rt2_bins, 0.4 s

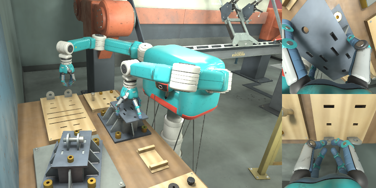R 511 -398 90, 0 0 -100, 58 -81 0, 19, tips 0 -16 123, 16 0 123, 0 16 123, -16 0 123. L 377 38 93, 0 0 -100, 100 -2 0, 102, tips 0 60 123, 96 0 108, 0 -56 123, -101 0 104. Base. Camera 903 791 616, -56 -71 -43, -80 59 7

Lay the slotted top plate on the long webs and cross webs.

0 128 128 128 128 128 128 217 128 128 128 128 128 128 128 128 128 128 128 128 124 92 119 128 128 128 79 128 128 128 128 128 128 128 128 128 128 128 128 128 128 128
